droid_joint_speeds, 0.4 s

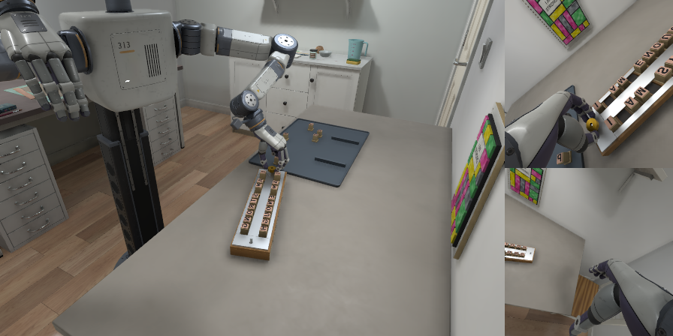R joints 98 74 -63 120 -97 93 -137, 469 -328 1262, 0 0 -100, 100 0 0, 96, tips 15 -12 123, 21 106 124, 4 106 125, -13 107 122, -28 104 102. L joints 79 52 -109 124 30 -80 108, 478 214 914, 0 0 -100, -93 -35 0, 24, tips 15 -27 124, 24 -67 126, 6 -65 125, -10 -40 64, -21 -40 58. Torso joints 771. Base. Camera 1046 -487 1434, -59 63 -50, 73 69 1

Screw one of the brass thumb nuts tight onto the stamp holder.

[0.00, 0.00, 0.00, 0.01, 0.00, 0.00, 0.01, 0.00, 0.000, 0.000, 0.000, 0.000, 0.000, 0.000, 0.000, 0.000, 0.000, 0.000, 0.000, 0.000, 0.000, 0.000, 0.000, -0.30, -0.53, 0.50, -0.51, 0.72, -1.15, 1.44, 0.75, -0.002, -0.008, 0.000, 0.000, 0.007, 0.000, 0.000, 0.004, 0.000, 0.000, 0.000, 0.004, 0.000, 0.002, 0.003, 0.003, 0.000, 0.000, 0.000]
